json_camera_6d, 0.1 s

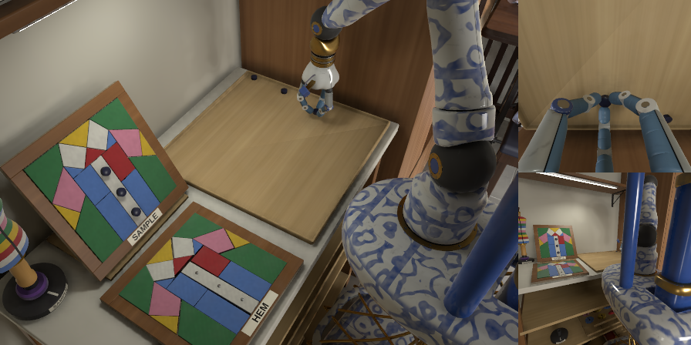R 154 -170 1245, 0 68 74, -48 -65 59, 15, tips 0 -15 146, 14 8 147, -14 8 146. Base. Camera 845, -1 -68 -73
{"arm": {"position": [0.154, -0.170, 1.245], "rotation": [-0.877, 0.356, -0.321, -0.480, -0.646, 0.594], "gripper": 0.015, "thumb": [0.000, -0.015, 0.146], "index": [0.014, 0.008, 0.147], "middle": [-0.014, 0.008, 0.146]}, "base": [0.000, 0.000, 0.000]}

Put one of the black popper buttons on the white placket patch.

{"arm": {"position": [0.127, -0.144, 1.206], "rotation": [-0.877, 0.357, -0.322, -0.481, -0.643, 0.596], "gripper": 0.000, "thumb": [0.000, -0.011, 0.145], "index": [0.009, 0.005, 0.144], "middle": [-0.008, 0.004, 0.144]}, "base": [0.000, 0.000, 0.000]}
